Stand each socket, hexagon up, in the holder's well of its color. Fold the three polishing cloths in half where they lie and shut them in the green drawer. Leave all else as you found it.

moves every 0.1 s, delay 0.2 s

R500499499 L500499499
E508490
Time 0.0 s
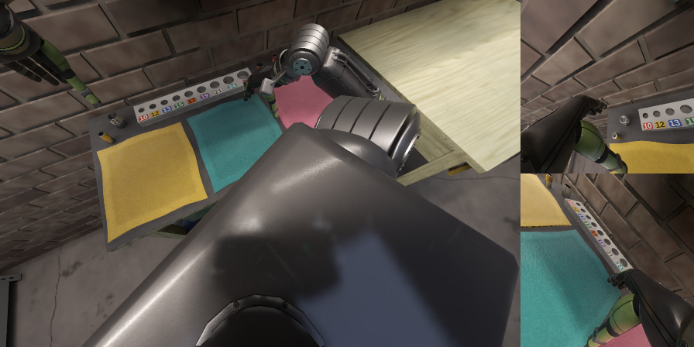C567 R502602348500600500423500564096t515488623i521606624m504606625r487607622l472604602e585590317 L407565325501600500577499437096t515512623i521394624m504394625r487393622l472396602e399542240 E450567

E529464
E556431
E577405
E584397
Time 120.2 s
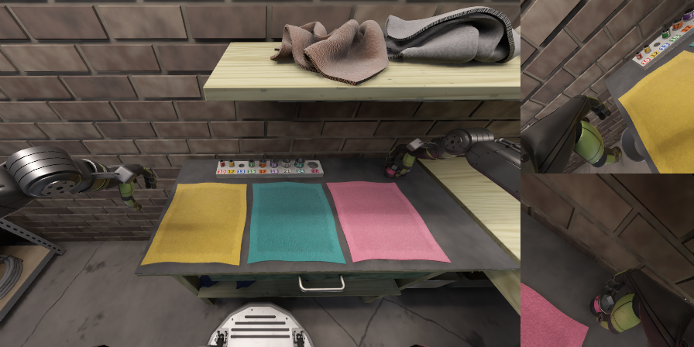C545 R625610365500600500499500600031t515523624i524569625m506569625r490540562l479539556e629560265 L419597323500600500501500400060t515491624i524416625m506416625r490460566l478461560e368553240 E500545

hold
Rr500501498l500501498
R499495500
R498487500
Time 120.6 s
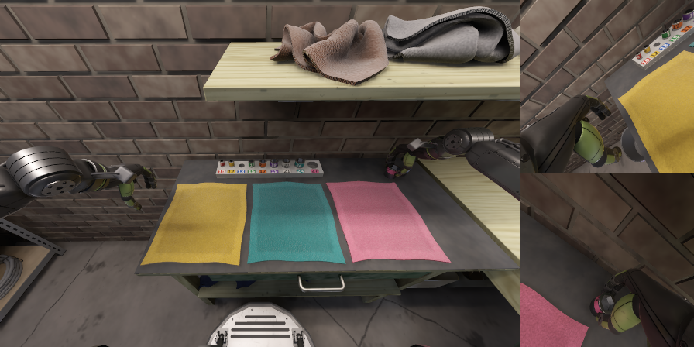C545 R625610365500600500499500600031t515523624i524568626m506569625r491540559l479540553e629560265 L419597323500600500501500400060t515491624i524416625m506416625r490460566l478461560e368553240 E500545

R496481501i498490497r499501499l500501499
R494479500
R489484500
R482490501r500501499l500501499
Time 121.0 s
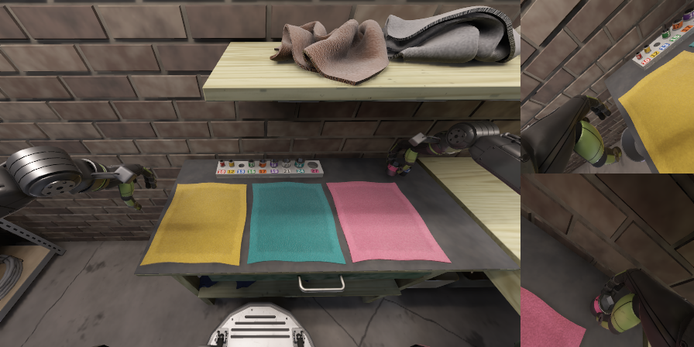C545 R624605365500600500499500600031t515523624i524569626m505569626r490541557l478541552e628559265 L419597323500600500501500400060t515491624i524416625m506416625r490460566l478461560e368553240 E500545

R477495502
R474497502
R473497502
R471496502
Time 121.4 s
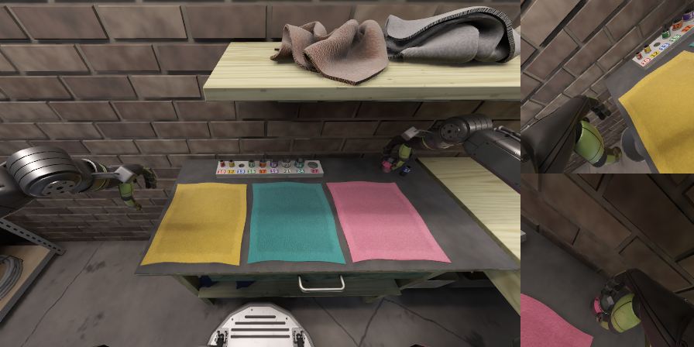C545 R616602366500600500499500600031t515523624i524569625m505569626r490542556l478542551e628558266 L419597323500600500501500400060t515491624i524416625m506416625r490460566l478461560e368553240 E500545

R470497502e496496509
R469498502e495498510
R469497503500500499500e494499511
R468498502
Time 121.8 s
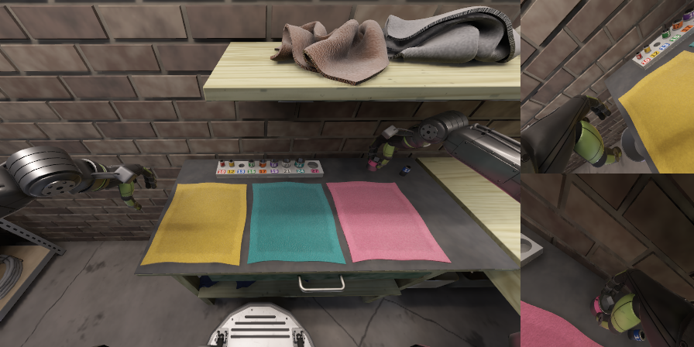C545 R603602368500600500499500600031t515523624i524569625m505569626r490542556l478542551e627557269 L419597323500600500501500400060t515491624i524416625m506416625r490460566l478461560e368553240 E500545

R468498502
R468499502
R468498502
R468498502
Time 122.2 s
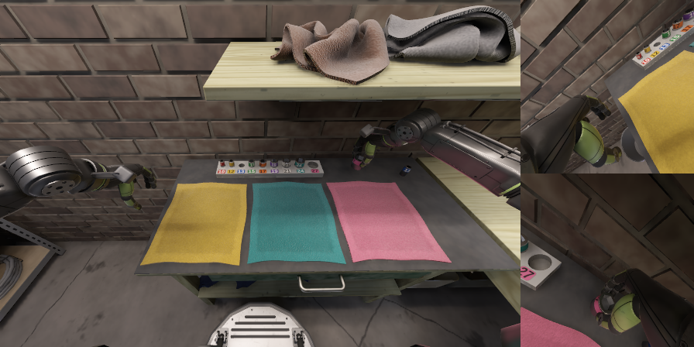C545 R589602369501600500499500600031t515523624i524569625m505569626r490542556l478542551e624557274 L419597323500600500501500400060t515491624i524416625m506416625r490460566l478461560e368553240 E500545

R470498502499500500500
R471498502
R472498503
R473498502
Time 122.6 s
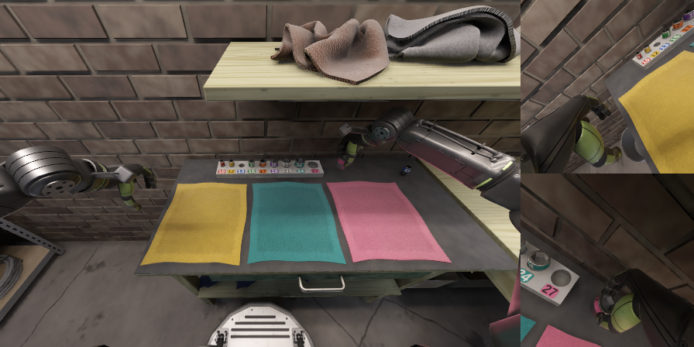C545 R576602370501600499499501600031t515523624i524569625m505569626r490542556l478542551e619558281 L419597323500600500501500400060t515491624i524416625m506416625r490460566l478461560e368553240 E500545

R474498502
R476498501e489497512
R478499501
R479500502
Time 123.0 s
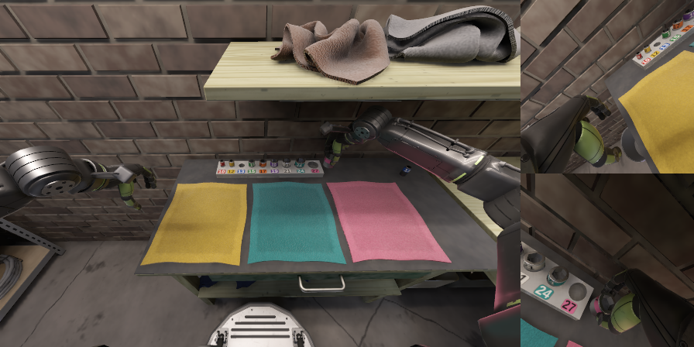C545 R563602371501600499499501600031t515523624i524569625m505569626r490542556l478542551e613559288 L419597323500600500501500400060t515491624i524416625m506416625r490460566l478461560e368553240 E500545

R480501503
R481501503
R486501502
hold
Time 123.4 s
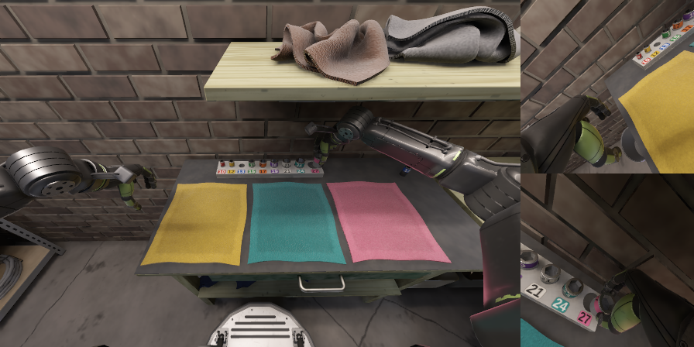C545 R554603373501600499499501600031t515523624i524569625m505569626r490542556l478542551e608559293 L419597323500600500501500400060t515491624i524416625m506416625r490460566l478461560e368553240 E500545

hold
hold
hold
hold
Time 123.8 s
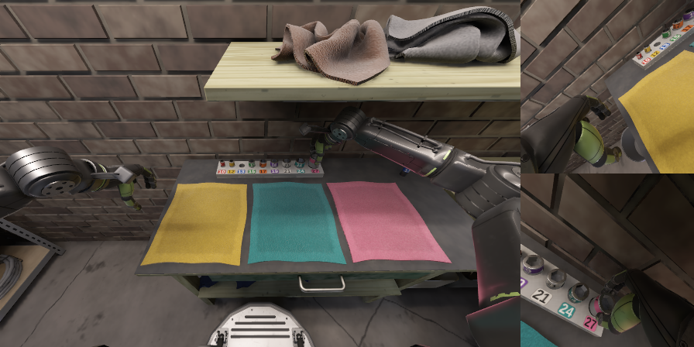C545 R552604373501600499499501600031t515523624i524569625m505569626r490542556l478542551e607559293 L419597323500600500501500400060t515491624i524416625m506416625r490460566l478461560e368553240 E500545

hold
R501499499
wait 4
R499498500
hold
hold
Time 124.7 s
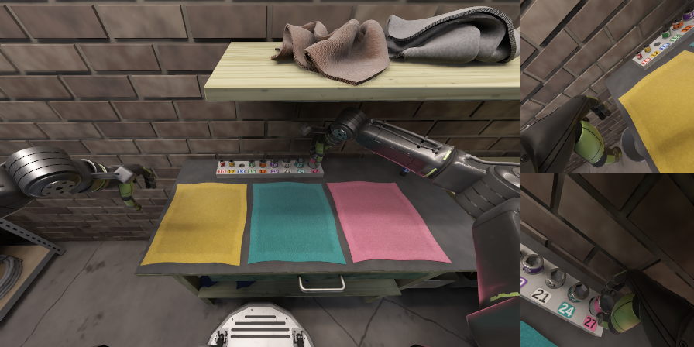C545 R552604373501600499499501600031t515523624i524569625m505569626r490542556l478542551e607560293 L419597323500600500501500400060t515491624i524416625m506416625r490460566l478461560e368553240 E500545

R500499499
R500501499
R500502499
R501503499
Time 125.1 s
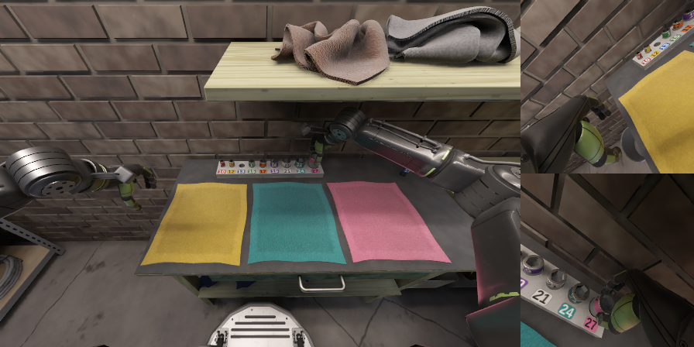C545 R552604373501600499499501600031t515523624i524569625m505569626r490542556l478542551e606560294 L419597323500600500501500400060t515491624i524416625m506416625r490460566l478461560e368553240 E500545

R501503499
R501504499
R501503499
R501504499m501489496r500501500
